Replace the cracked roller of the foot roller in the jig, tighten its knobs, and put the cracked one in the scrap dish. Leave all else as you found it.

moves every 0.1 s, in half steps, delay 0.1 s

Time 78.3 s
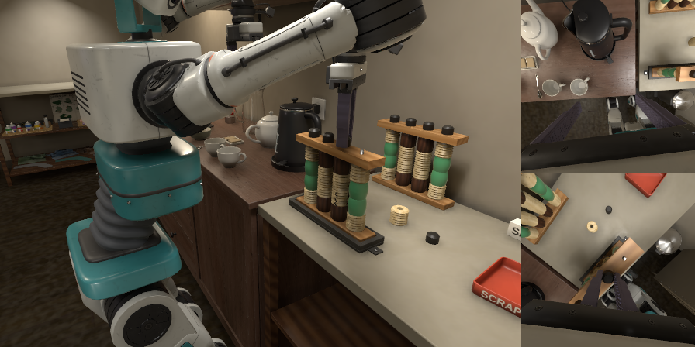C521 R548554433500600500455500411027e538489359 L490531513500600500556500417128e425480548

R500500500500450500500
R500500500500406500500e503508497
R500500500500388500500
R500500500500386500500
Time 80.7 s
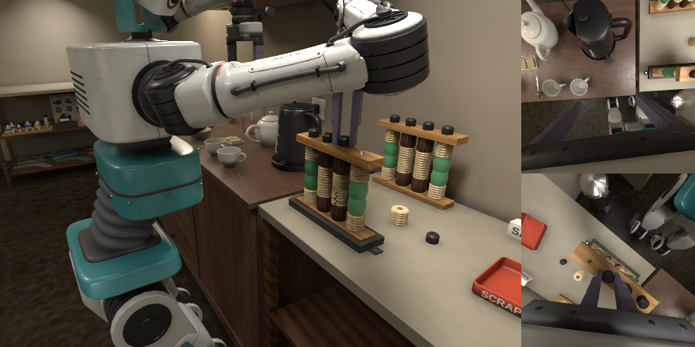C521 R548553433500600500409500542027e543503360 L490531513500600500556500417128e425479548

R499496499
hold
hold
R500488500
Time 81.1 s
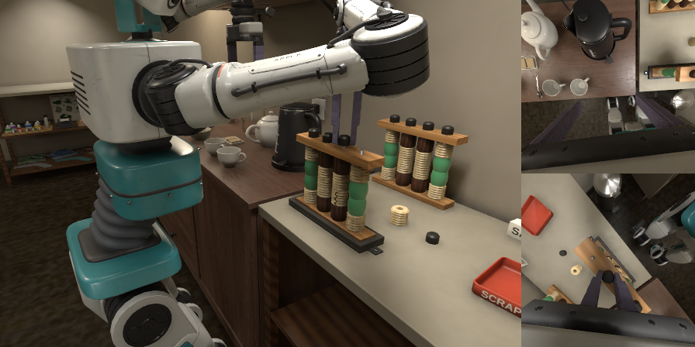C521 R548553433500600500406500533027e543503360 L490531513500600500556500417128e425480548

R500474500
R504464504e497478508
R513462510500504500500
R526472522500522500500
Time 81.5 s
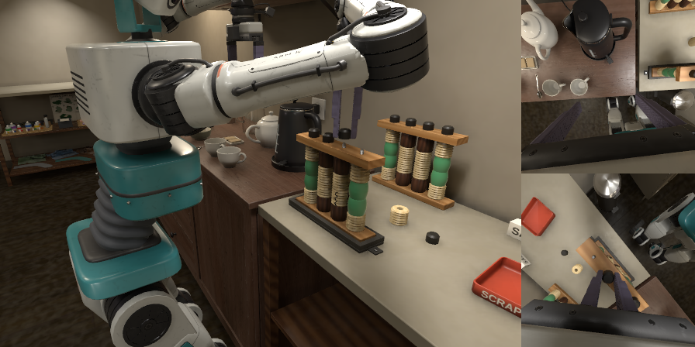C521 R548548433500600500406500533027e542500361 L490531513500600500556500417128e425480548

R539490535500546500500
R546504542500576500500
R549512542500598497500e506490541
R547524540500606497500e505492540
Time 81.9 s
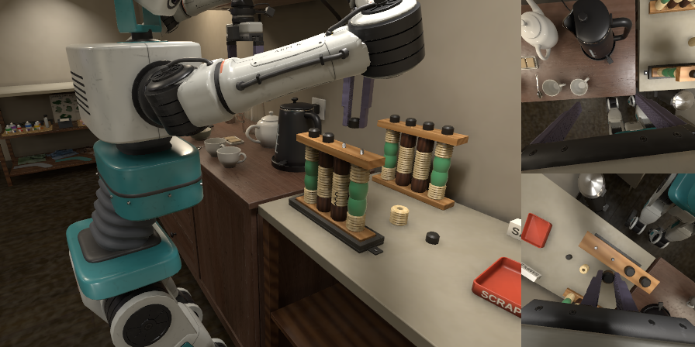C521 R556545440499600500423499564027e544498369 L490531513500600500556500417128e425480548

R546536539500608497500e506500538
R540552533501608499500e508510531
R533562529501608499500e507514524
R528570523501608499500e507518521
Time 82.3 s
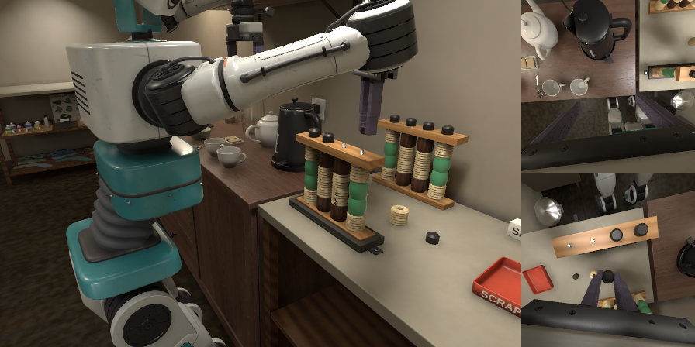C521 R566553448499600500494500600027e545498378 L490531513500600500556500417128e425479548

R524572522501608499500e507520519
R522574520500608500500e507524521
R522574520500608500500e507524524
R522574520499610499500e505526526
